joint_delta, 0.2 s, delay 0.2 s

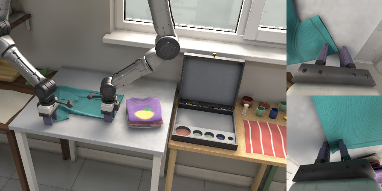R joints 1 23 -99 77 -3 -54 11, 4 -108 14, 1 0 -100, 100 -3 1, 29. L joints -8 27 -95 76 -14 -51 12, -74 156 14, 1 0 -100, -100 3 -1, 35. Torso joints 762. Base. Camera -1073 -414 895, 82 11 -56, 16 -99 4

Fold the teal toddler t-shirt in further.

R503500500498512505493496 L500499500494499505501491 B500500500
